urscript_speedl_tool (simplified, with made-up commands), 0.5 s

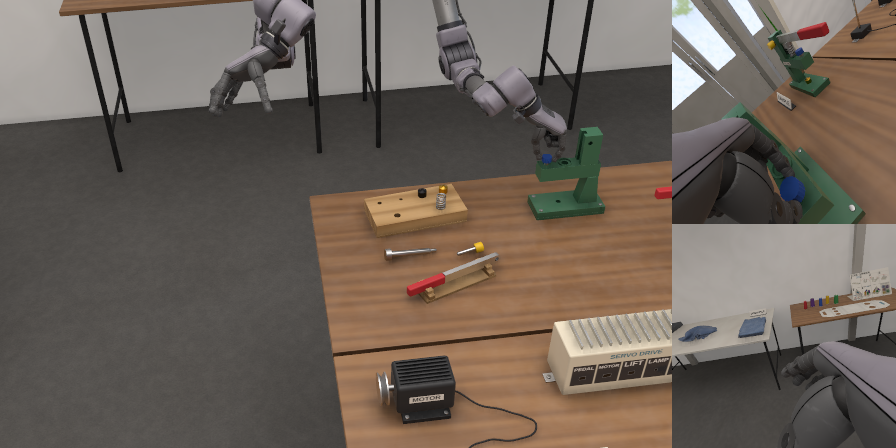R -229 833 1449, -6 71 -70, -98 9 17, 96, tips 15 -12 123, 26 105 124, 5 106 125, -16 106 122, -40 102 103. L 500 1154 1717, 0 100 -1, -100 0 9, 11, tips 15 -29 125, 22 -65 126, 5 -44 74, -11 -40 66, -27 -37 59. Base. Camera 1330, -2 62 78, 100 4 0

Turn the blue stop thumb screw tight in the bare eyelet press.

right: speedl(in_tool([0.000, 0.000, 0.000, 0.00, 0.00, 0.00]), a=5)
right: rq_move(0)
right: set_thumb([0.000, 0.000, 0.000])
right: set_index([0.000, 0.000, 0.000])
right: set_middle([0.000, 0.000, 0.000])
right: set_ring([0.000, 0.000, 0.000])
right: set_little([0.000, 0.000, 0.000])
left: speedl(in_tool([0.003, -0.006, 0.001, -0.01, -0.01, 2.14]), a=5)
left: rq_move(255)
left: set_thumb([0.002, -0.034, -0.011])
left: set_index([-0.003, 0.034, -0.013])
left: set_middle([0.000, 0.000, -0.009])
left: set_ring([0.000, 0.000, -0.009])
left: set_little([0.000, 0.000, -0.007])
set_base([0.000, 0.000, 0.000])
